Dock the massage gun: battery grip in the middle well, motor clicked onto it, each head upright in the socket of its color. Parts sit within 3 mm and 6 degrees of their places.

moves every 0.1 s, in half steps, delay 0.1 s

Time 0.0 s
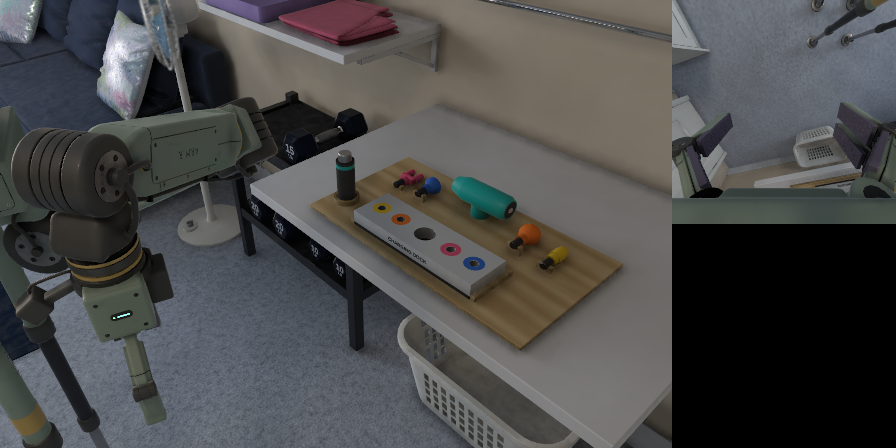C536 R443618351500600500462500593120e460592433

hold
B501498502
B503494506
B507488511
B511481517
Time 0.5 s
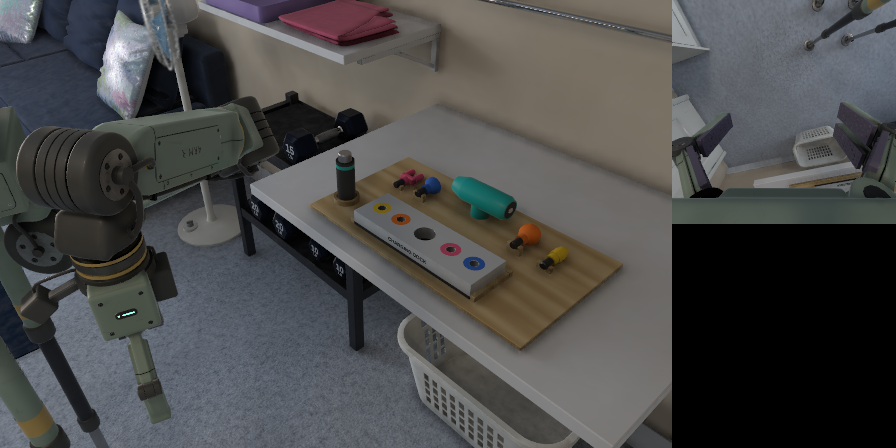C536 R445618351500600500461500592120e460592433

B515475523
B518471528
B520466532
B522463534
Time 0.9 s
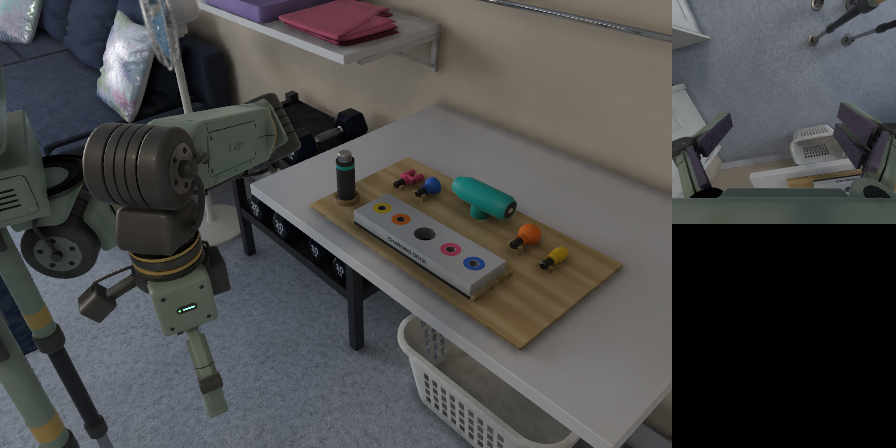C536 R462618353500600500454500589120e471592436

B524460537
B526459539
B526458540
B526457541
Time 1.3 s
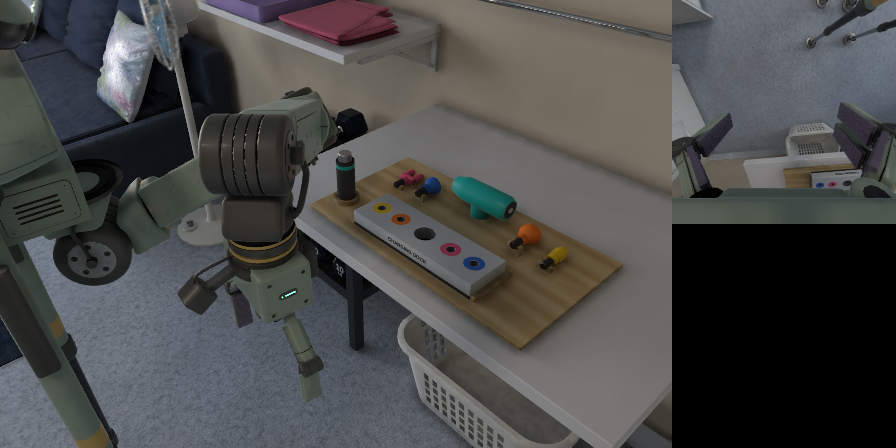C536 R482618356500600500446500584120e480592439

B525459539
B524460538
B522464534
B520467532
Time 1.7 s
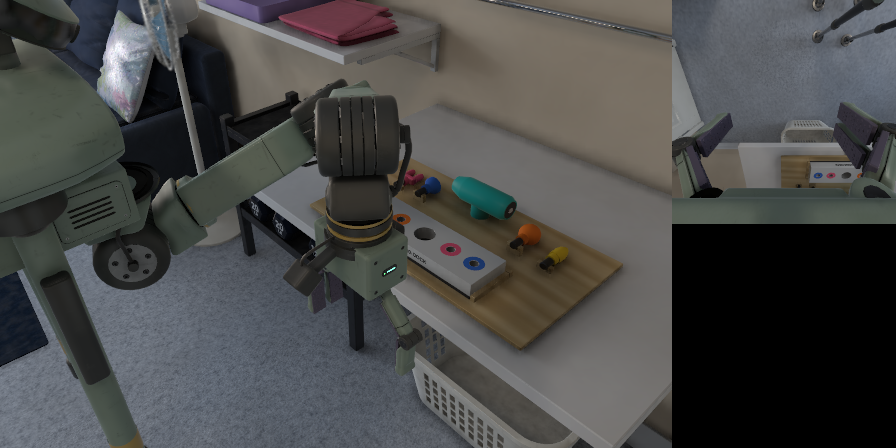C536 R506619363500600500436500577120e496592446

B518471528
B514476522
B510482516
B507489511
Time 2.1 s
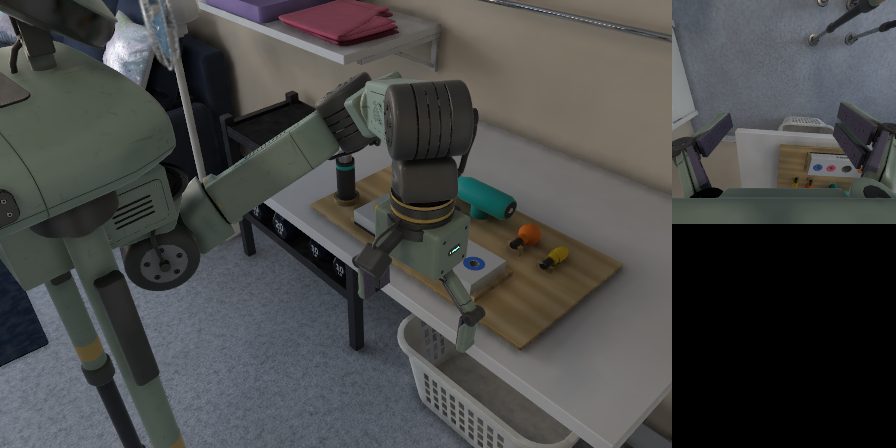C536 R519619368500600500431500572120e503592450

B503495505
hold
hold
hold
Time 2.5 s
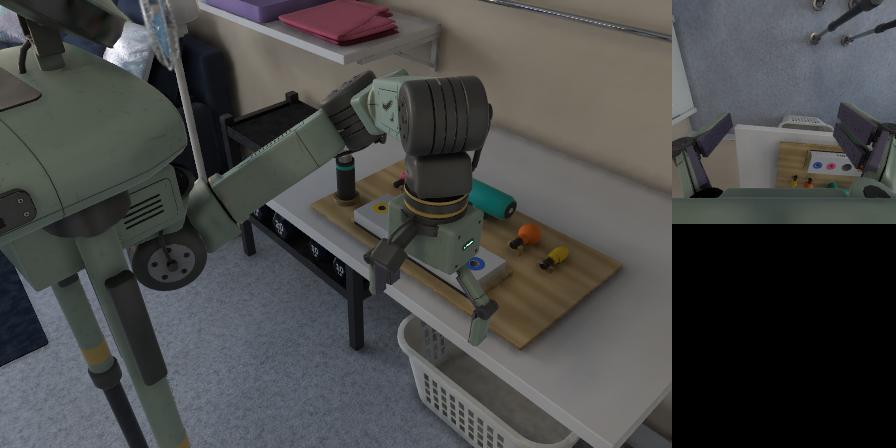C536 R520618369500600500430500571120e504592451

hold
R497504522500496500500
R494506544500492500460
R492510569500486500460
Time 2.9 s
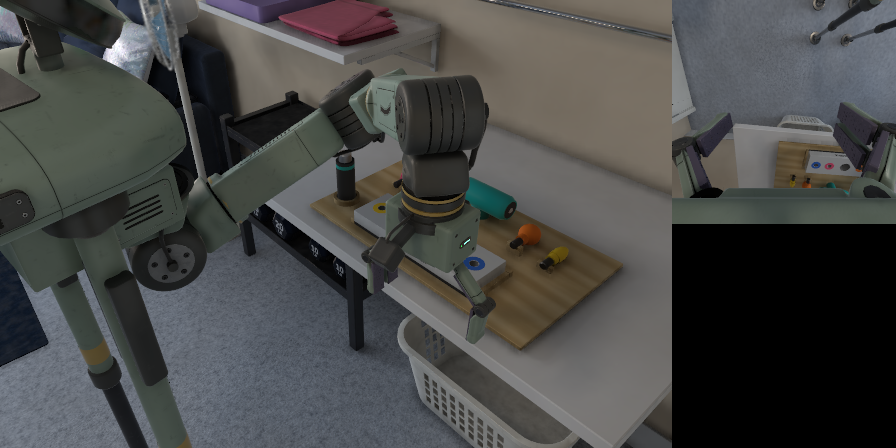C536 R520619372500600500429500570120e504592452

R489512583500482500460
R487514595502480500460
R488514605502478500462e435494596
R486516609502474500500e423492596
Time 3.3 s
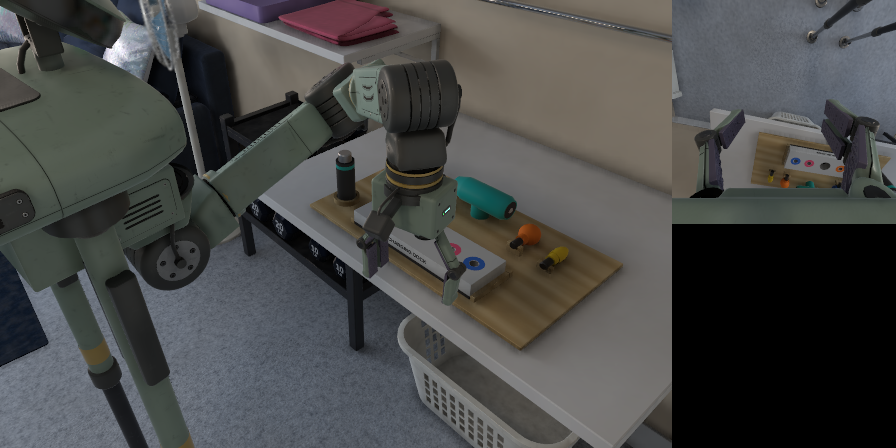C536 R517622390501600500420500560092e497595468

R484516613502470500500e423506592
R486516611500470502500e425516584
R488516611502468502500e404496578
R486516613502466500500e396496572
